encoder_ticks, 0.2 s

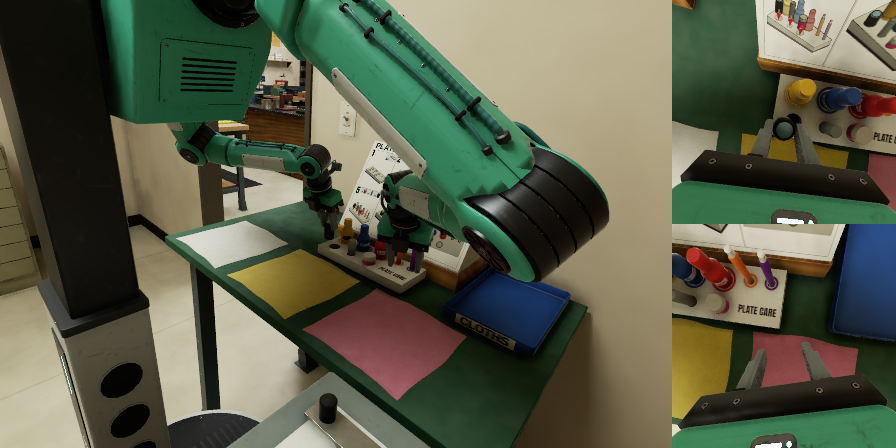R joints 9 56 -50 119 -151 63 -142, 425 -281 117, 33 10 -94, 31 -95 1, 52. L joints 30 19 -70 100 15 -86 70, 483 21 102, 34 1 -94, 1 -100 -1, 31. Torso joints 908. Base. Camera -232 -664 507, 68 63 -38, 69 -72 6
2155,2688,1483,3400,330,2768,428,52,2386,2264,1248,3186,2220,1071,2842,31,908,0,0,2048

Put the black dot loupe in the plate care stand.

2156,2687,1483,3401,330,2769,428,52,2388,2236,1242,3149,2211,1083,2844,26,909,0,0,2048
